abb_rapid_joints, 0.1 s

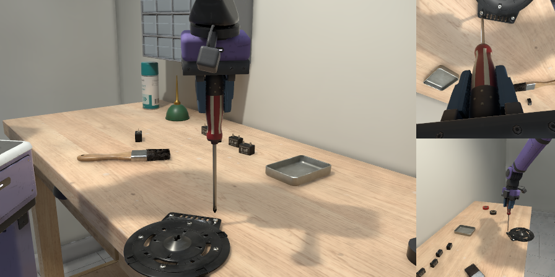R joints -31 28 -22 110 29 47 68, 769 95 211, -3 18 -98, -98 -22 -2, 27. Camera 836 -495 331, -12 95 -29, 99 13 1
MoveAbsJ [-31.0,27.9,-22.1,110.4,29.1,46.6,67.7], vmax, fine, tool0;
g_MoveTo 27.2;

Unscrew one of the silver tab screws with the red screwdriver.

MoveAbsJ [-36.3,27.7,-27.9,112.5,33.4,42.2,89.8], vmax, fine, tool0;
g_MoveTo 17.6;
